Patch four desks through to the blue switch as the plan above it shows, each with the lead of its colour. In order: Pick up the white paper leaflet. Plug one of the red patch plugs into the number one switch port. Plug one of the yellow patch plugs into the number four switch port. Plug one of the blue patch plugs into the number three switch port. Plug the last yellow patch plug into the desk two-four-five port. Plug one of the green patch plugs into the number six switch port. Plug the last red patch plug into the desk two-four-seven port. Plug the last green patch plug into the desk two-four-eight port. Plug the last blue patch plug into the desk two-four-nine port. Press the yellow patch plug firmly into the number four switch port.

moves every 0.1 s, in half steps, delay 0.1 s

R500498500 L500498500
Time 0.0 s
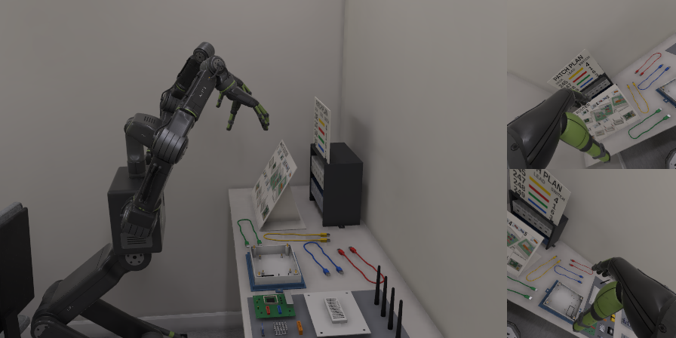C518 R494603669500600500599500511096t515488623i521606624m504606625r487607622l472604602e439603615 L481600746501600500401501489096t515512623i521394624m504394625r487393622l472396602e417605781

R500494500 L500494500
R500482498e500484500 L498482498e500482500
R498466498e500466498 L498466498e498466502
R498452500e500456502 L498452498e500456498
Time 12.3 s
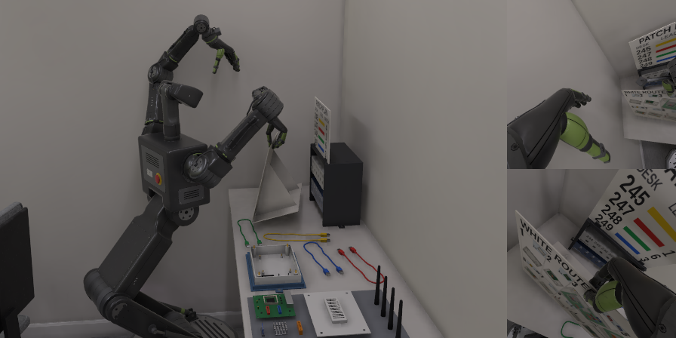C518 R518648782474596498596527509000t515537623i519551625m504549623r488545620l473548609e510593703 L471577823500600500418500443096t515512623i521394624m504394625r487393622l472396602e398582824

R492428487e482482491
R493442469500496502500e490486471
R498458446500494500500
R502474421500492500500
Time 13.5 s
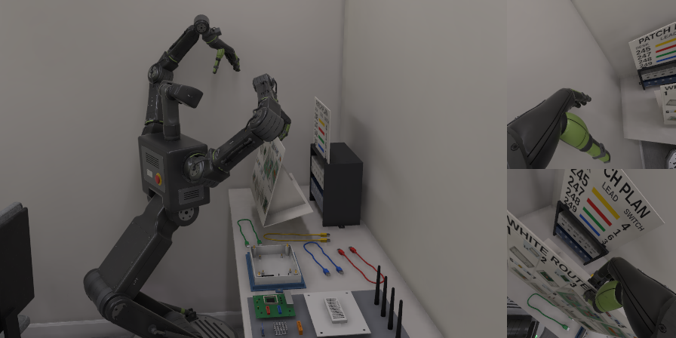C518 R520632735474596493593526525000t516537623i521550625m504549623r488547621l473548609e510600660 L471577823500600500418500443096t515512623i521394624m504394625r487393622l472396602e398582824

R533494412498490500500e498556434
R544496415498490502500e497558442
R548496418500490500500e497556450
R550498418498490500500e497556456
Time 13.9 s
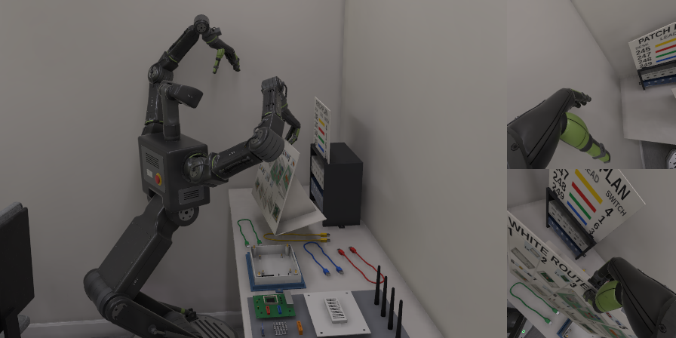C518 R528632715474596492591527532000t516537623i521550625m504549623r488547621l473548609e509612645 L471577823500600500418500443096t515512623i521394624m504394625r487393622l472396602e398582824

R550498418498488500500e494550462
R551496420498488500500
R551496420500490498500
R551498420500490498500
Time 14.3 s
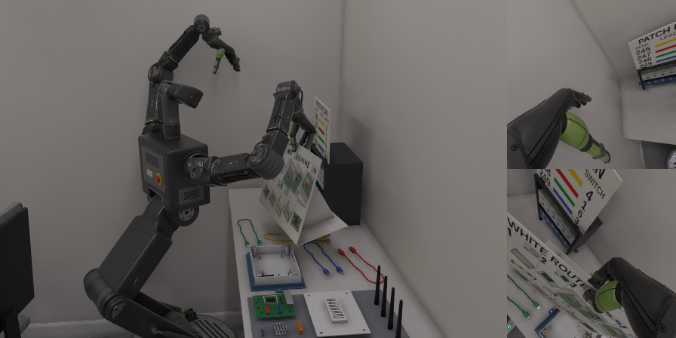C518 R539632697475596489588527539000t516537623i521550625m504549623r488547621l473548609e508624637 L471577822500600500418500443096t515512623i521394624m504394625r487393622l472396602e398582824

R551498420498490500500
R551496420498490500500t500523490i498483492m501495497
R551496420498490500500
R551496420500490498500e491504491
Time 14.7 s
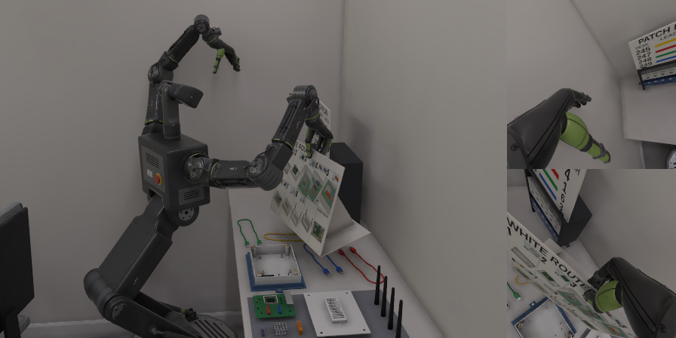C518 R553632676476596488584527546000t516537623i521550625m505549623r488547621l473548609e507632633 L471577822500600500418500443096t515512623i521394624m504394625r487393622l472396602e398582824

R551496420500490498500
R549494422498490498500
R544494429498490498500
R533494449498492498500
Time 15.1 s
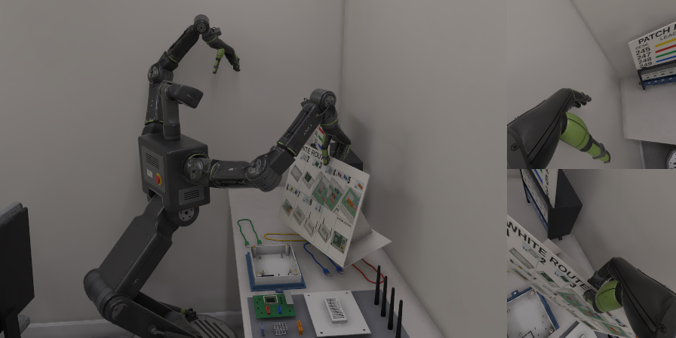C518 R562632660477596486581527552000t516537623i522550625m505549623r488547621l473548609e507632632 L471577822500600500418500443096t515512623i521394624m504394625r487393622l472396602e398583824

R522494468
R510494486
hold
hold
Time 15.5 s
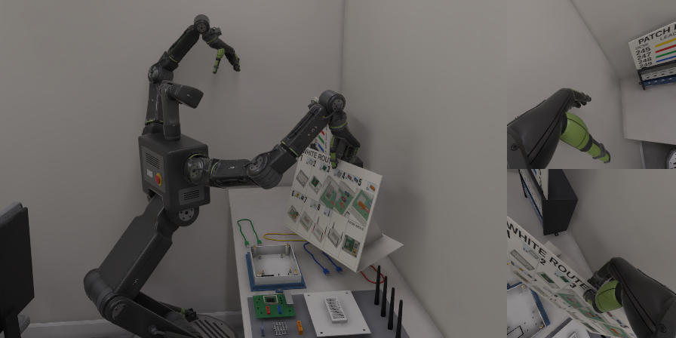C518 R567632654478596485580527554000t516537623i522550625m505549623r488548621l473548609e507630633 L471577822500600500418500443096t515512623i521394624m504394625r487393622l472396602e398583824

hold
hold
R499494504
R497494507500498500500
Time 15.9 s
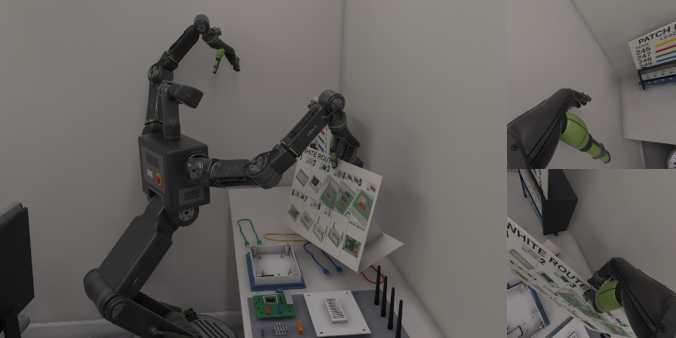C518 R567632654478596485580527554000t516537623i522550625m505549623r488548621l473548609e507630633 L471577822500600500418500443096t515512623i521394624m504394625r487393622l472396602e398583824

hold
hold
hold
B500499498
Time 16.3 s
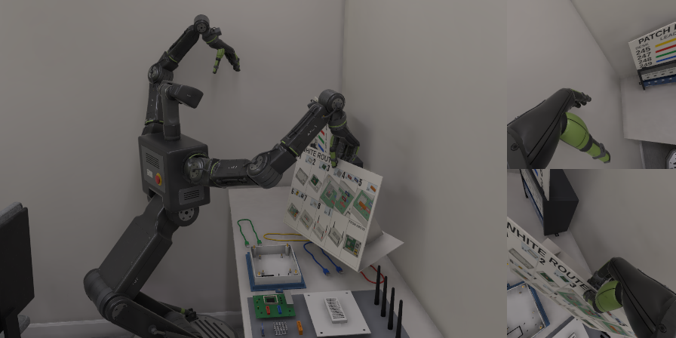C518 R567632654478596485579527555000t516537623i522550625m505549623r488548621l473548609e507630634 L471577822500600500418500443096t515512623i521394624m504394625r487393622l472396602e398583824

B499495491
B497489481
B496483471
B494477461
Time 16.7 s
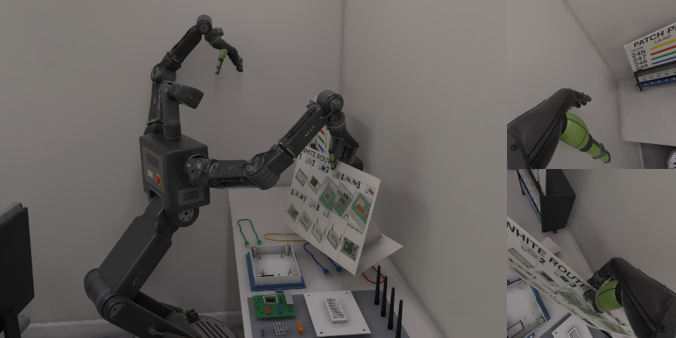C518 R565632646477596485582527551000t516537623i522550625m505549623r488548622l473548609e505630629 L476577818500600500415500447096t515512623i521394624m504394625r487393622l472396602e402582822

R499498494 B492471451
B491466443
Rr501494497 B490463436
B489460430
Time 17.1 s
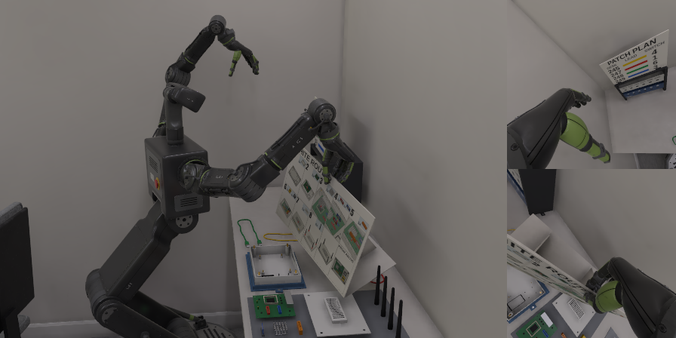C518 R554632611475596489588527538000t514535624i521547624m505549623r487551623l472549609e494630606 L493577794500600500408500460096t515512623i521394624m504394625r487393622l472396602e419582811

R496496499500502500500t503526489i498489494 B488458426
Rt507528489i499492496r502490495l502498499 B487456423
B486455421
Ri495488494r502494497l499500500 B486455421
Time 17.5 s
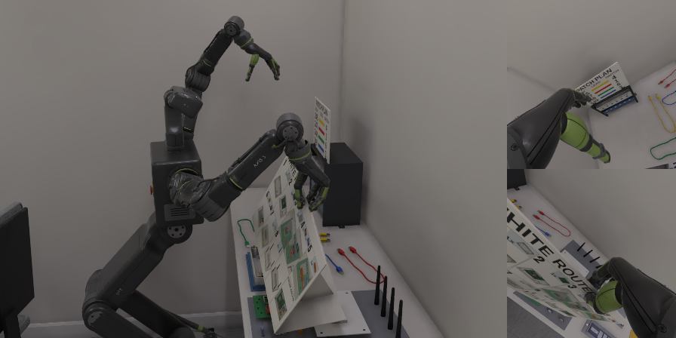C518 R528632564474596496595527517000t514536624i526548625m505549623r487548621l473548609e469630573 L511577757500600500402500482096t515512623i521394624m504394625r487393622l472396602e442582791

Ri492482491m500496499r500501501l499500500 B487456423
B488457426
B489460430
Rt504524490m500495497r500498499 B489463436
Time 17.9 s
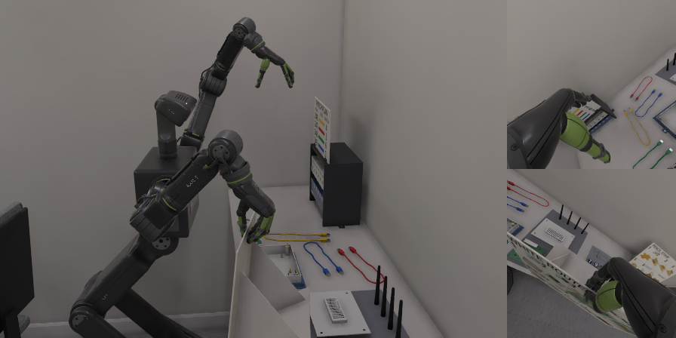C518 R487632519473596503596527492000t514536623i522549625m505549624r488548622l472548609e428630541 L520577710500600500400500508096t515512623i521394624m504394625r487393622l472396602e464583758

B490467442
B492471449
B494476459
B496481468
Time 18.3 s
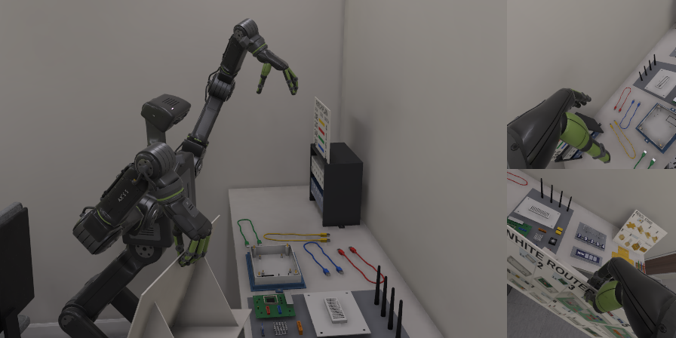C518 R457632498474596507594527477000t514536624i521549625m505549624r487548621l472548609e402630529 L519577681500600500403500524096t515512623i521394624m504394625r487393622l472396602e471583737

B497488479
B499494490
Rt505525489
hold
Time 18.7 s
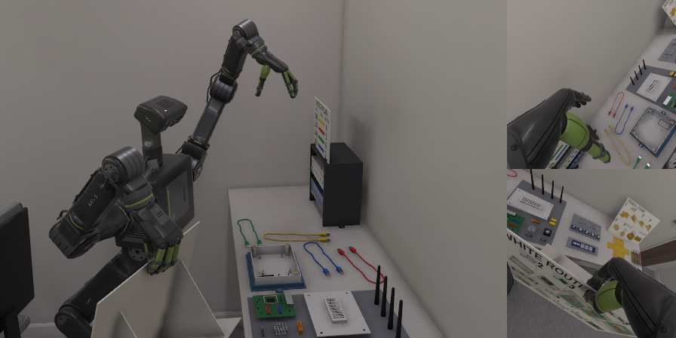C518 R449632493475596508592527473000t514536624i521549625m505549623r487548621l472548609e395630526 L518577674501600500404500528096t515512623i521394624m504394625r487393622l472396602e473583732

hold
hold
hold
hold
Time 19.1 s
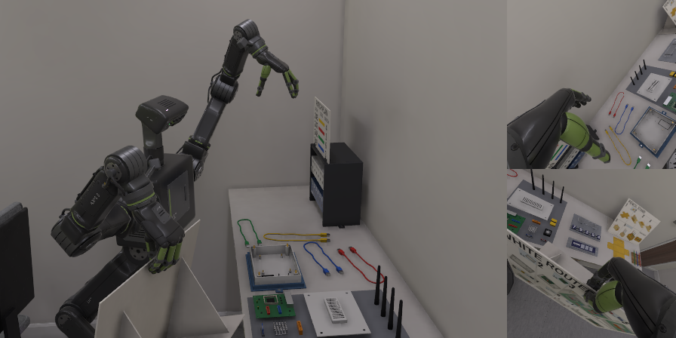C518 R449632493474596508593527473000t514536624i521549625m505549624r487548621l472548609e395630526 L518577674500600500404500528096t515512623i521394624m504394625r487393622l472396602e473582731

hold
Rt506525490
hold
hold
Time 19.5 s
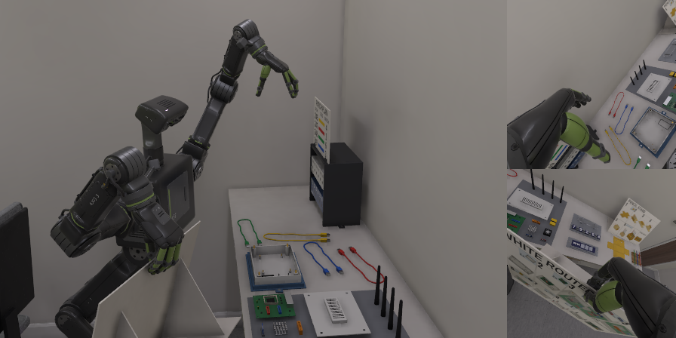C518 R449632494474596508592527473000t515536624i521549625m505549624r487548621l472548609e395630526 L518577674500600500404500528096t515512623i521394624m504394625r487393622l472396602e473583731

Lm500502500
Li498500500m500519499r500511501l500502501
Li496500500m500544485r500542494l502524507
Li495500500m502555462r502563467l506554496
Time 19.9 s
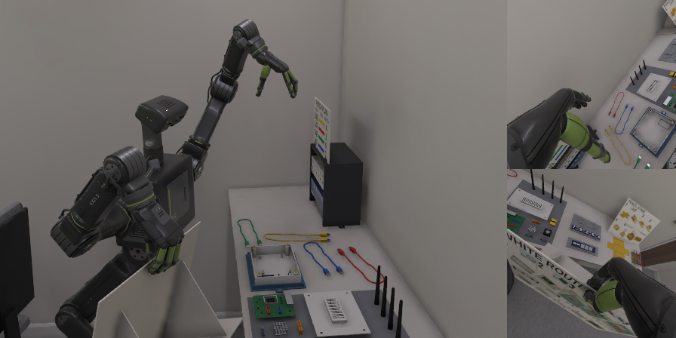C518 R449632493474596508592527473000t515536624i521549625m505549624r487548621l472548609e395630526 L518577674500600500404500528096t515512623i520394624m504407625r487401622l472398603e473583731

Lm502540457r503550448l507560468
Li498500500m502517470l505538455
Ll501511465
Lm500501494l500500486
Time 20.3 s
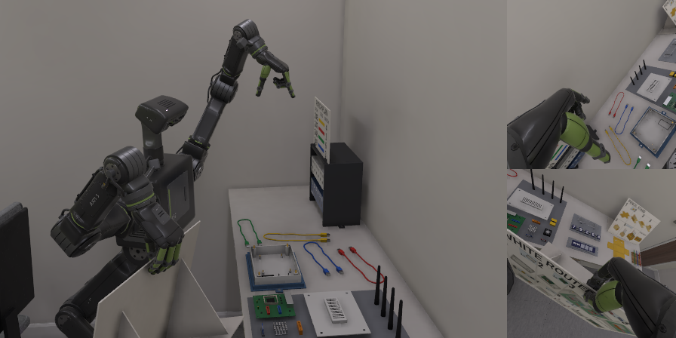C518 R449632494474596508592527473000t515536624i521549625m505549624r487548621l472548609e395630526 L518577674500600500404500528071t515512623i516395624m506456580r490461572l479463570e473583731

Rt507525489 Lt500499500i500501500m500500495r500499495l500499494
L503508504502498500500t500488501i500511501
L510522502504496499500t500485501i500513501
L522542501508494499500t500485501i500515501
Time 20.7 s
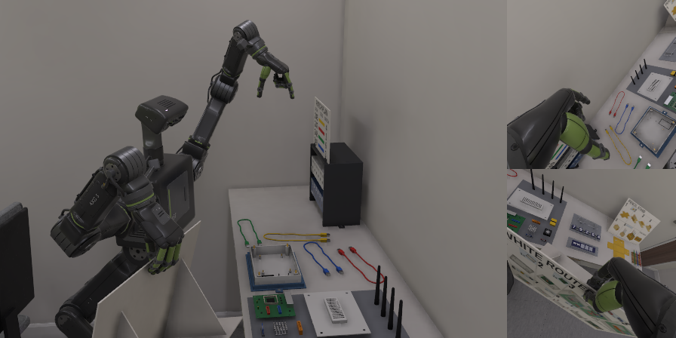C518 R449632493474596508592527473000t515536624i521549625m505549624r487548621l472548609e395630526 L519578674501600501404500527060t515505624i515402625m506457574r490460567l478461560e473583732

L532566499512492496500t500487500i500514500
L538582500514490496500t500486500i500513500
L542588500514488498500t500487500i500512500e518516509
L542590500516486498500t500489500i500512500e518512501
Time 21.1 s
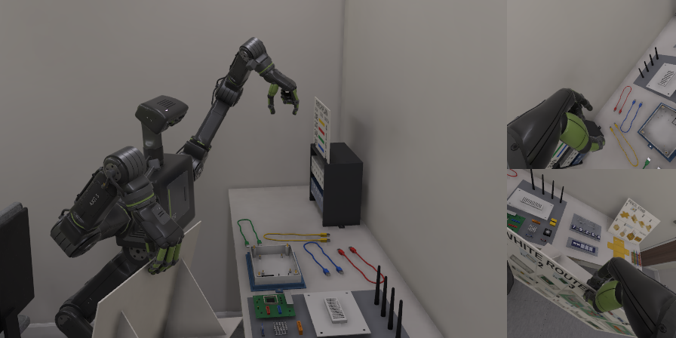C518 R449632494474596508592527473000t515536624i521549625m505549624r487548621l472548609e395630526 L526594674502599510402500520034t515487624i515420625m506457574r490460566l479461560e477586735

L542590500516486498500t500491500i500505500e524512496
L542590498516488498500t500499500i500505500e527514490
L542592500516488498500t500498500e528514484
L542590500516488498500t500497499i500504499e529514477
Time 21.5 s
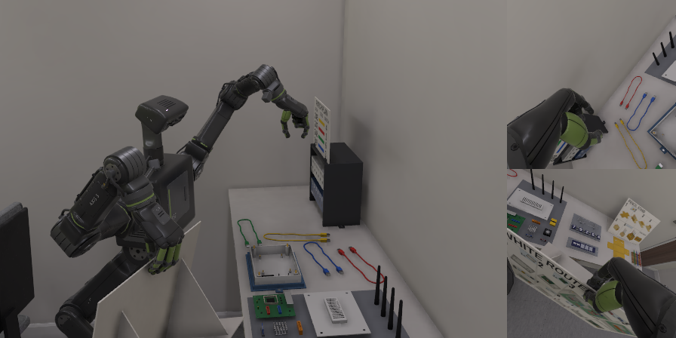C518 R449632493474596508592527473000t515536624i521549625m505549624r487548621l472548609e395630526 L537616673502597524400500509021t515479625i516429625m506457574r490460566l479461560e484590733

L542590500516486500500t501483496i501515496m500500498r500500498l501499498e534514471
L542592500516486500500t500494499i500506499m500500499r500500499l500499499e537516464
L542590498516488500500t501487497i502513497m500500498r500500497l500499498e537518460
L542592500516488500500t499508502i499492502m500500502r500500501l500500501e538522456
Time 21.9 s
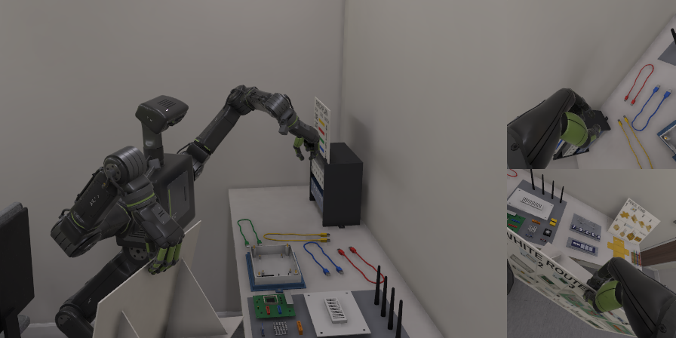C518 R449632493474596508592527473000t515536624i521549625m505549624r487548621l472548609e395630526 L547637673499593537400500499004t516468622i516440623m506457573r490460565l479460558e491594726

L542590500516488500500e539526452
L544590499516488502500e541530447
L544590499516488502500e540536443
L542592500516488500500e539542439
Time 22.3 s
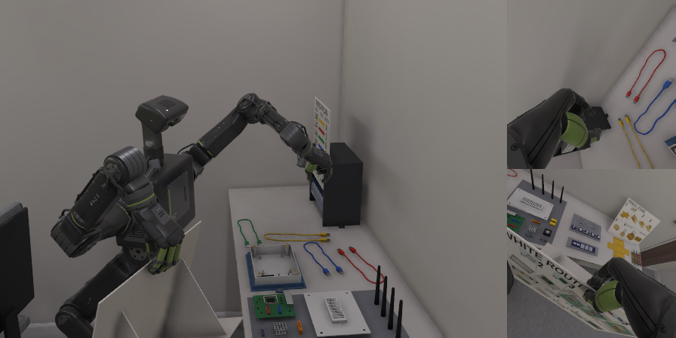C518 R449632493474596508592527473000t515536624i521549625m505549624r487548621l472548609e395630526 L557657673494588548401499489016t515476624i515431625m506457575r490460566l479461559e500601715

L542590500516488502500e542554441
L544588499516488502500e549572446
L544592499516488502500
L544592499516488502500e538588442
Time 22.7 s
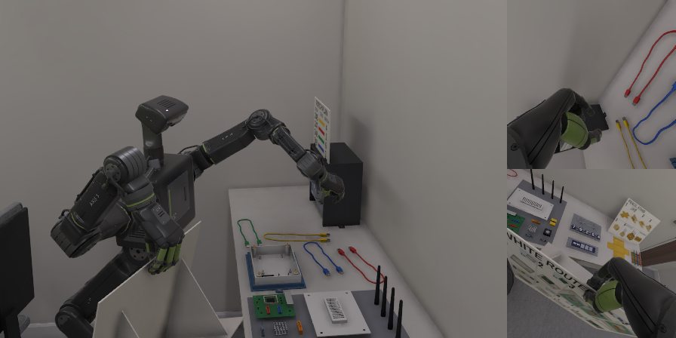C518 R449632493474596508592527473000t515536624i521549625m505549624r487548621l472548609e395630526 L565674672488582557402499481017t515476624i515431625m506457575r490460566l479461559e507611706

L544590499516488502500e534604442
L542590500514488502500e526612444
L538590500512490502500e513610441
L529586502510492502500
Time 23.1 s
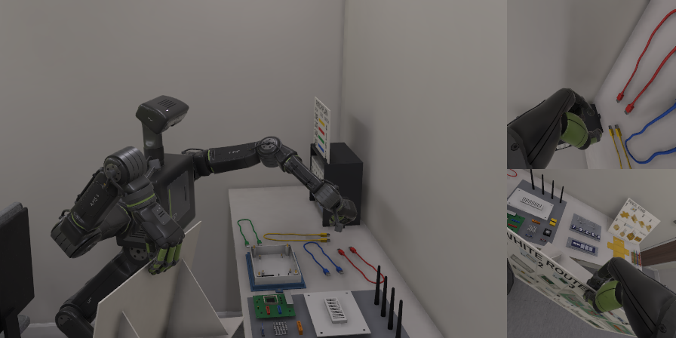C518 R449632493474596508592527473000t515536624i521549625m505549624r487548621l472548609e395630526 L575694672480574564404500471017t515476624i515431625m506457575r490460566l479461559e514632694

L516580502506496501500
Re504498499 L508562501e494564473
L502544502500500500500e495546482
L501522504e497526490
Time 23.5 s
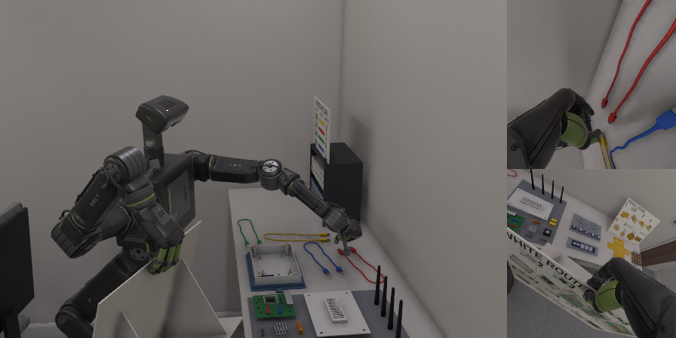C518 R449632493474596508592527473000t515536624i521549625m505549624r487548621l472548609e395630526 L578712672477571567405499468017t515476624i515431625m506457575r490460566l479461559e514652684

Rt508525489i498482491m500494496r501498500 L498506502
hold
hold
L498498502
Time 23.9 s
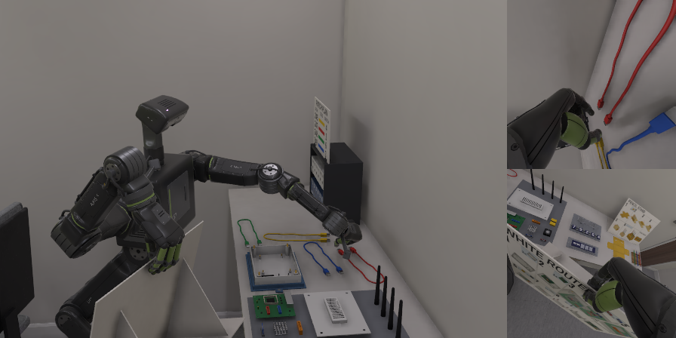C518 R449632493474596508592527473000t516536624i520549625m505548623r488547622l472548609e395630526 L578713672477571567405499468017t515476624i515431625m506457575r490460566l479461559e514654684

hold
Ri499483491m500496498r500497498
L497496505
hold
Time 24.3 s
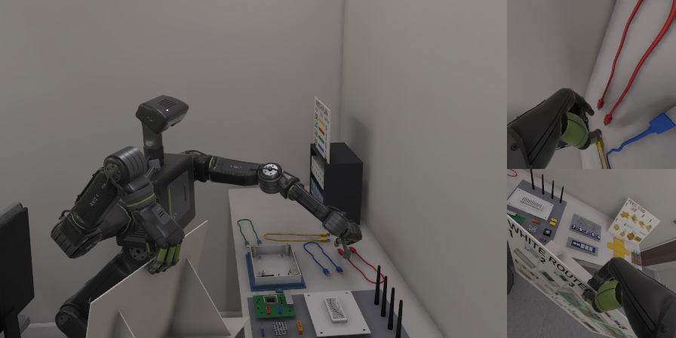C518 R449632493474596508592527473000t518536624i521549625m505548623r488546621l472548609e395630526 L578713672477571567405499468017t515476624i515431625m506457575r490460566l479461559e514653684

hold
Rt503525489i497482491r500499500 L499500504
L499506506
L500512510500502498500
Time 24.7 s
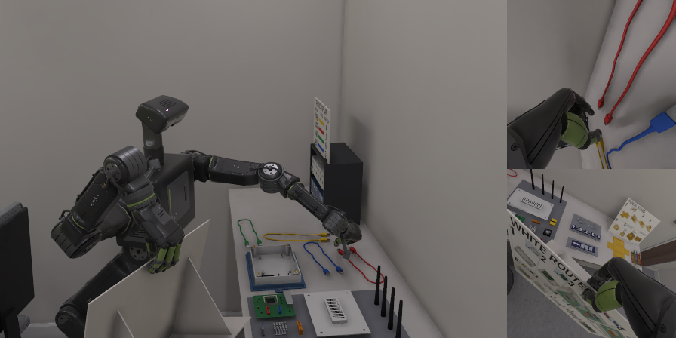C518 R449632493474596508592527473000t519537624i522549625m505548623r487546621l472548609e395630526 L578713672477571567405499468017t515476624i515431625m506457575r490460566l479461559e514654685

L500522514
L500532516500502500500
Rt502525489r501498499 L500532514500502500500
L500526510
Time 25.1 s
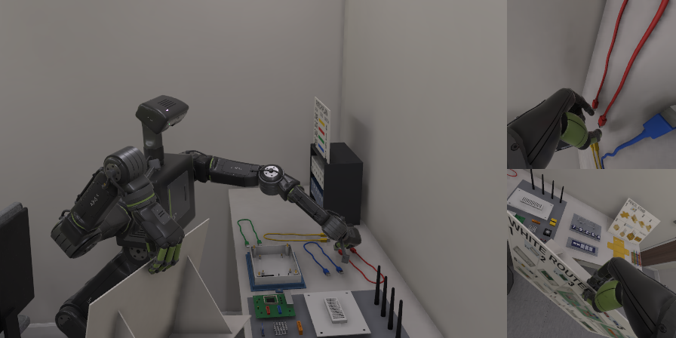C518 R449632493474596508592527473000t519537624i522549625m505548623r488546621l472548609e395630526 L579719675478571567405500470017t515476624i515431625m506457575r490460566l479461559e514657686

L499518506
L499510504
Rt501525489
hold
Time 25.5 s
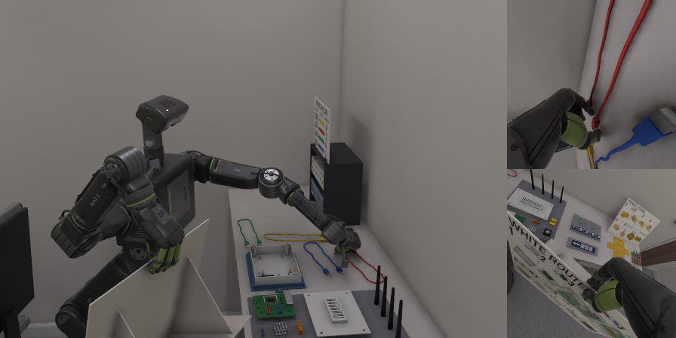C518 R449632493474596508592527473000t518537624i522549625m505548623r488546621l472548609e395630526 L579722675479571567405500470017t515476624i515431625m506457575r490460566l479461559e514659686

L498498502
hold
hold
Rt500525489i497481491m500497499 L498498500500502500500
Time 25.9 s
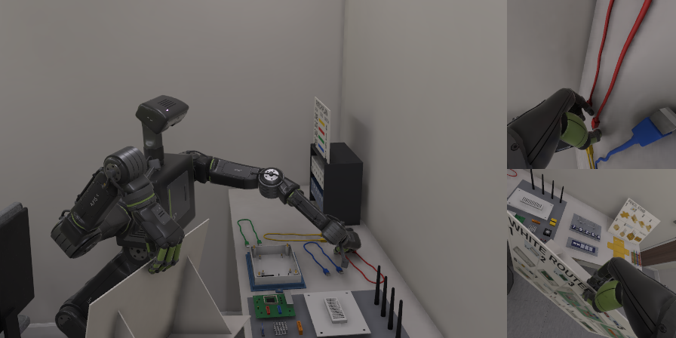C518 R449632493474596508592527473000t518537624i522549625m505548623r488546621l472548609e395630526 L579722675479571567405500470017t515476624i515431625m506457575r490460566l479461559e514659686

L498500498500504500500
L498500498500504500500
L498498498500504500500i499499500
Li500499501
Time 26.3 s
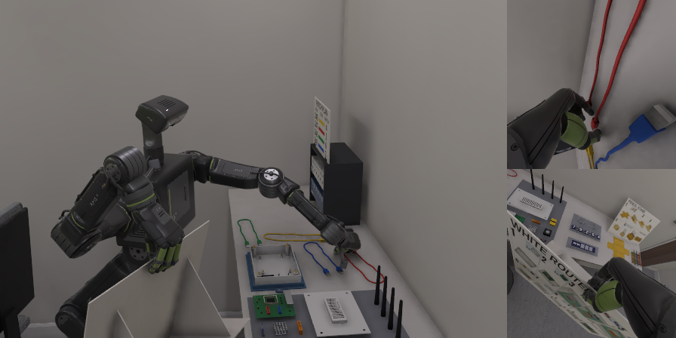C518 R449632493474596508592527473000t517537624i520549625m505548623r488546621l472548609e395630526 L579722674481571568404500472017t515476624i515431625m506457575r490460566l479461559e514659686

hold
hold
Rt500524489
L498500502
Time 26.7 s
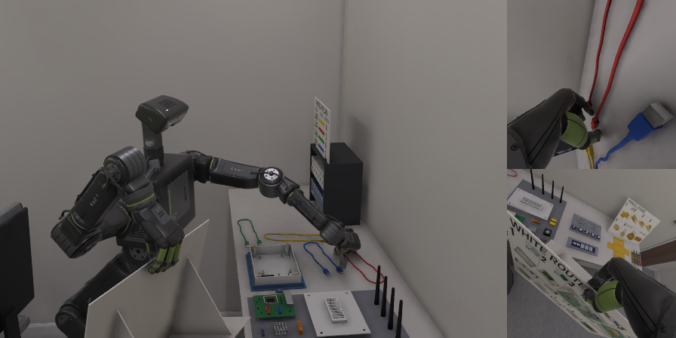C518 R449632493474596508592527473000t517537624i520549625m505548623r488546621l472548609e395630526 L579722674481571568404500473018t515476624i515430626m506457575r490460566l479461559e514658687

L498502502i500500499
hold
L498498502
hold
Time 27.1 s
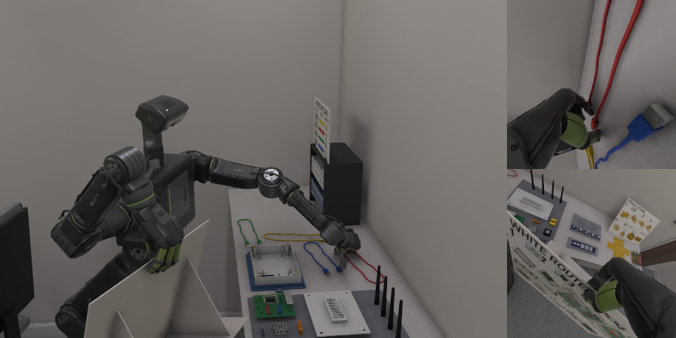C518 R449632493474596508592527473000t517537624i520549625m505548623r488546621l472548609e395630526 L579723674481571568404500473018t515476624i515430625m506457575r490460566l479461559e514659686

hold
Rt499525489
hold
hold
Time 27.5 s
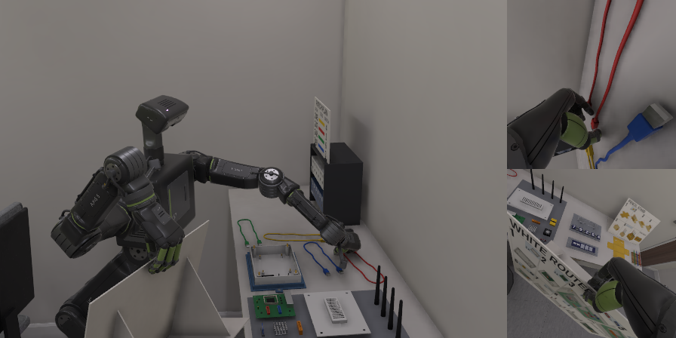C518 R449632493474596508592527473000t516537624i520549625m505548623r488546621l472548609e395630526 L579722674481571568404500473018t515476624i515430625m506457575r490460566l479461559e514659686

Lt501495500i500503500
hold
Li500503500
Lt500496500i500504500
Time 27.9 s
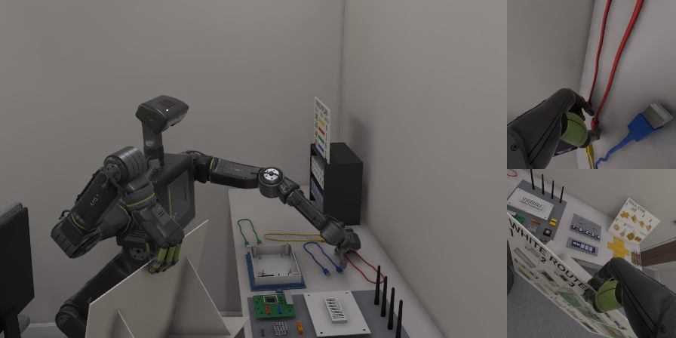C518 R449632493474596508592527473000t516537624i520549625m505548623r488546621l472548609e395630526 L579722674481571568404500473013t515472624i515432625m506457575r490460566l479461559e514658686

Lt500496500
Lt500496500i500504500
Lt500496500i500504500
Rt498524489 Lt500496500i500504500
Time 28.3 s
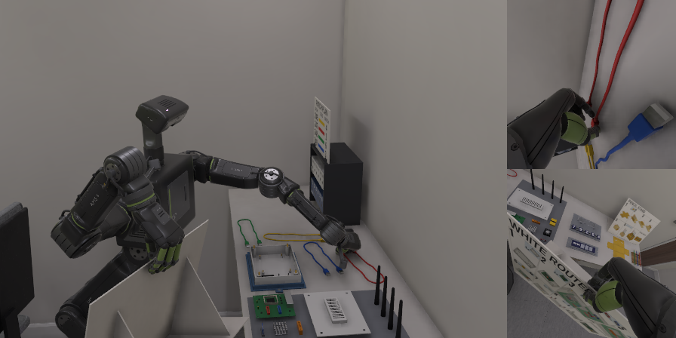C518 R449632493474596508592527473000t516537624i520549625m505548623r488546621l472548609e395630526 L579722674481571568404500473006t515468624i515437625m506457575r490460566l479461559e514658686

Lt500496500i500504500
Lt500496500i500505500
Lt501496499i501504499
Lt502485494i503515494m500500498r500500498l500500498
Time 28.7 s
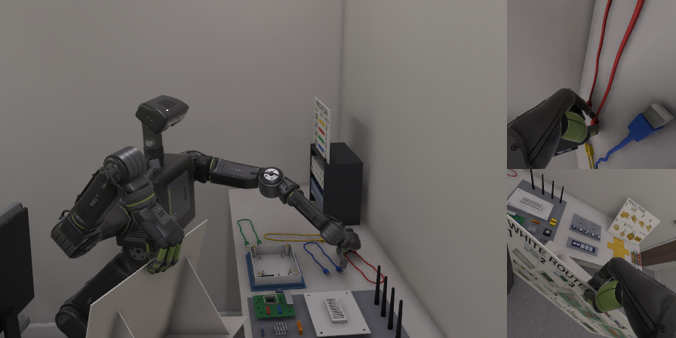C518 R449632493474596508592527473000t516536624i520549625m505548623r488546621l472548609e395630526 L579722674481571568404500473002t515465625i515439626m506457575r490460566l479461559e514658686

Lt503475489i505524489m500500497r500500497
Lt502482493i503518493m500500497l501500497
Lt501488496i502512496m500500497r500500497
Lm500500497r500500497l501499498
